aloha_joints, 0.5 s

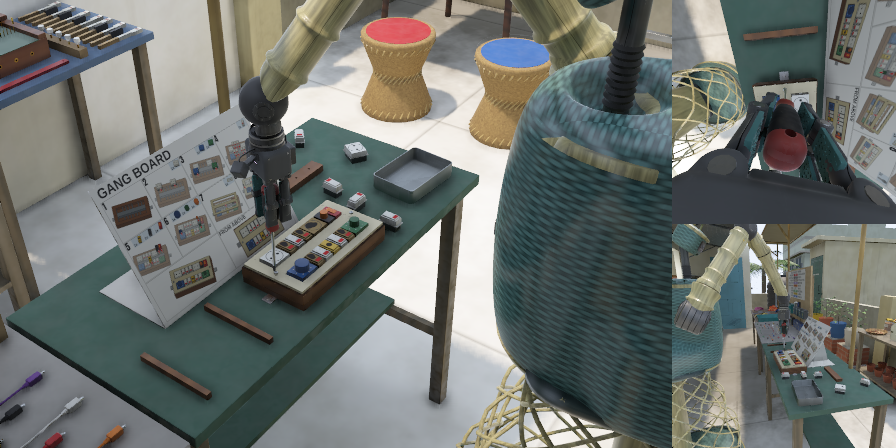R joints 149 -13 25 111 -4 -36 152, 619 72 1005, -1 0 -100, 87 -50 0, 29. Torso joints 641. Base. Camera -110 1146 1905, 39 -71 -59, -88 -47 -2
[2.605, -0.226, 0.445, 1.940, -0.077, -0.634, 2.649, 0.26, 0.641, 0.000, 0.000, 0.000]

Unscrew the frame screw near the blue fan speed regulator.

[2.591, -0.230, 0.436, 1.948, -0.077, -0.612, 2.643, 0.00, 0.641, 0.000, 0.000, 0.000]
